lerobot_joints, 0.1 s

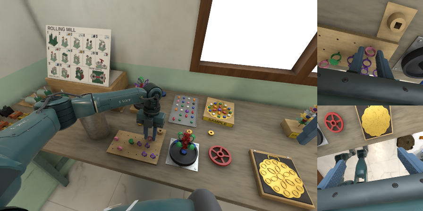R joints -26 123 34 117 -62 80 -138, 377 -299 286, 0 0 -100, 0 -100 0, 110. L joints 65 31 -78 81 -99 95 -130, 454 159 40, -27 -1 -96, 2 -100 0, 26. Torso joints 462. Base. Head 16 41. Camera 110 23 547, 72 20 -66, 27 -96 0
{"right_j1.pos": -26.3, "right_j2.pos": 122.8, "right_j3.pos": 33.9, "right_j4.pos": 117.5, "right_j5.pos": -62.5, "right_j6.pos": 79.7, "right_j7.pos": -138.1, "right_grip.pos": 100, "left_j1.pos": 64.9, "left_j2.pos": 31.2, "left_j3.pos": -78.4, "left_j4.pos": 81.3, "left_j5.pos": -98.6, "left_j6.pos": 95.3, "left_j7.pos": -129.9, "left_grip.pos": 24, "t1.pos": 461.7, "forward.pos": 0.0, "left.pos": 0.0, "turn_left.pos": 0.0, "pan.pos": 15.8, "tilt.pos": 41.3}

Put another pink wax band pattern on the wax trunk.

{"right_j1.pos": -26.3, "right_j2.pos": 122.8, "right_j3.pos": 33.8, "right_j4.pos": 117.5, "right_j5.pos": -62.5, "right_j6.pos": 79.7, "right_j7.pos": -138.1, "right_grip.pos": 100, "left_j1.pos": 64.7, "left_j2.pos": 31.1, "left_j3.pos": -78.5, "left_j4.pos": 81.2, "left_j5.pos": -98.7, "left_j6.pos": 95.0, "left_j7.pos": -130.0, "left_grip.pos": 24, "t1.pos": 461.7, "forward.pos": 0.0, "left.pos": 0.0, "turn_left.pos": 0.0, "pan.pos": 15.8, "tilt.pos": 41.3}
